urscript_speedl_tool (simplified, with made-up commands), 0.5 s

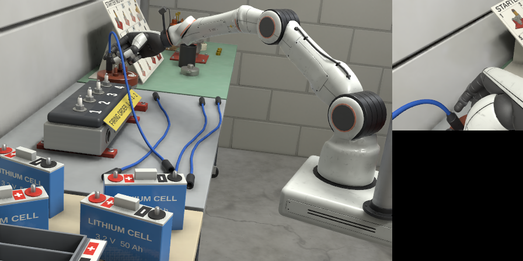R -262 415 1849, -71 51 -48, -55 2 83, 21, tips 21 36 176, 21 97 178, 9 60 100, -14 59 90, -31 57 81. Base. Camera 592, 3 34 94, 100 -9 0

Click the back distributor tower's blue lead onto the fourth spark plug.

speedl(in_tool([0.005, -0.006, -0.053, 0.00, -0.01, -0.01]), a=5)
rq_move(216)
set_thumb([0.000, 0.000, 0.000])
set_index([0.000, 0.000, 0.000])
set_middle([0.000, 0.000, 0.005])
set_ring([0.000, -0.003, 0.005])
set_little([0.000, -0.001, 0.005])
set_base([0.000, 0.000, 0.000])
